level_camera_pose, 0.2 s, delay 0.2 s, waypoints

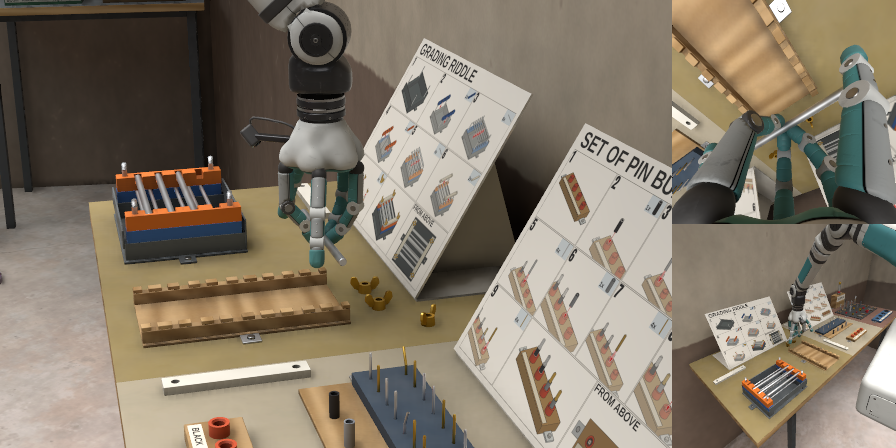R -22 480 1340, 0 100 0, 97 0 25, 7, tips 0 -12 147, 94 -30 143, 7 9 147, -7 9 146, -94 -30 143. Base. Camera 578, 0 33 94, 100 1 0
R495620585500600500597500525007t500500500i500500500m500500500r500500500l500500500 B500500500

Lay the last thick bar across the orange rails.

R476615600491600500596509526000t500509495i498501500m496494497r503495497l505502502 B500501500
